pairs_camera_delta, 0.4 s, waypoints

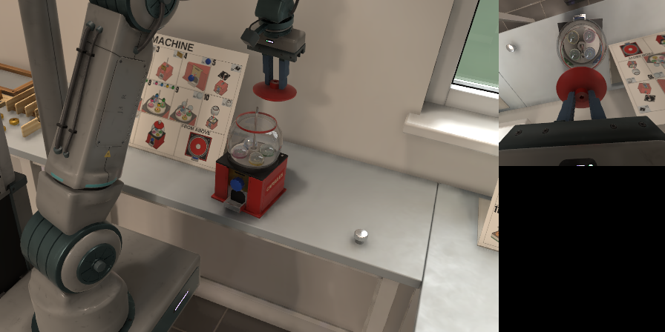R 57 -184 1072, 4 72 69, -85 -34 40, 23. Base. Camera 718, 7 -83 -56

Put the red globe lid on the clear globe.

position x=-32 y=+22 z=-35 grip=-23 | base forward=+0 left=+0 turn_left=+0.0
